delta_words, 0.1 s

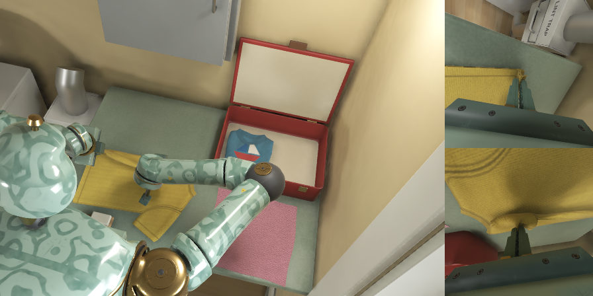R -88 1059 661, 9 83 56, -99 1 13, 3. L -303 1085 737, 6 88 46, 12 -47 88, 4. Base. Camera 1114, 7 81 58, 100 -8 0

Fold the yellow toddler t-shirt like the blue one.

R down 8 near 5 tipaway 0 close 3 L left 1 down 2 near 1 tipaway 1 open 2
